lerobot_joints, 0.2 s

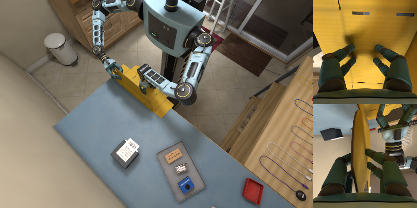R joints 40 67 -71 111 -20 39 -6, 405 -80 160, 11 98 -16, -97 14 20, 0, tips 18 -6 130, 19 6 130, -19 10 130, -19 -2 130. L joints 80 26 -111 119 -109 72 98, 298 44 19, -4 0 -100, 100 2 -4, 44, tips 19 30 131, 19 -30 131, -19 -30 131, -19 29 131. Torso joints 728. Base. Camera 656 412 963, -31 -23 -93, -66 75 3
{"right_j1.pos": 40.4, "right_j2.pos": 67.1, "right_j3.pos": -70.5, "right_j4.pos": 110.7, "right_j5.pos": -19.6, "right_j6.pos": 38.5, "right_j7.pos": -5.6, "right_grip.pos": 0, "right_thumb_x.pos": 17.9, "right_thumb_y.pos": -5.9, "right_thumb_z.pos": 129.9, "right_index_x.pos": 18.6, "right_index_y.pos": 6.2, "right_index_z.pos": 129.7, "right_middle_x.pos": -18.6, "right_middle_y.pos": 9.9, "right_middle_z.pos": 130.0, "right_ring_x.pos": -18.6, "right_ring_y.pos": -2.3, "right_ring_z.pos": 130.3, "left_j1.pos": 79.6, "left_j2.pos": 26.2, "left_j3.pos": -111.3, "left_j4.pos": 118.7, "left_j5.pos": -108.8, "left_j6.pos": 72.0, "left_j7.pos": 97.7, "left_grip.pos": 40, "left_thumb_x.pos": 18.6, "left_thumb_y.pos": 30.3, "left_thumb_z.pos": 131.3, "left_index_x.pos": 18.6, "left_index_y.pos": -30.2, "left_index_z.pos": 131.3, "left_middle_x.pos": -18.6, "left_middle_y.pos": -30.3, "left_middle_z.pos": 131.0, "left_ring_x.pos": -18.6, "left_ring_y.pos": 29.5, "left_ring_z.pos": 131.3, "t1.pos": 728.3, "forward.pos": 0.0, "left.pos": 0.0, "turn_left.pos": 0.0}

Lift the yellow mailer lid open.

{"right_j1.pos": 48.9, "right_j2.pos": 59.9, "right_j3.pos": -74.9, "right_j4.pos": 99.4, "right_j5.pos": -22.6, "right_j6.pos": 44.1, "right_j7.pos": 11.4, "right_grip.pos": 0, "right_thumb_x.pos": 18.6, "right_thumb_y.pos": 20.5, "right_thumb_z.pos": 112.0, "right_index_x.pos": 18.6, "right_index_y.pos": -29.1, "right_index_z.pos": 100.6, "right_middle_x.pos": -18.6, "right_middle_y.pos": -28.3, "right_middle_z.pos": 100.7, "right_ring_x.pos": -18.6, "right_ring_y.pos": 33.8, "right_ring_z.pos": 98.6, "left_j1.pos": 78.6, "left_j2.pos": 26.2, "left_j3.pos": -111.5, "left_j4.pos": 116.8, "left_j5.pos": -107.3, "left_j6.pos": 71.3, "left_j7.pos": 95.6, "left_grip.pos": 40, "left_thumb_x.pos": 18.7, "left_thumb_y.pos": 30.7, "left_thumb_z.pos": 132.1, "left_index_x.pos": 18.6, "left_index_y.pos": -30.4, "left_index_z.pos": 131.2, "left_middle_x.pos": -18.6, "left_middle_y.pos": -30.5, "left_middle_z.pos": 131.3, "left_ring_x.pos": -18.6, "left_ring_y.pos": 32.4, "left_ring_z.pos": 132.7, "t1.pos": 726.7, "forward.pos": 0.1, "left.pos": 0.0, "turn_left.pos": 0.0}
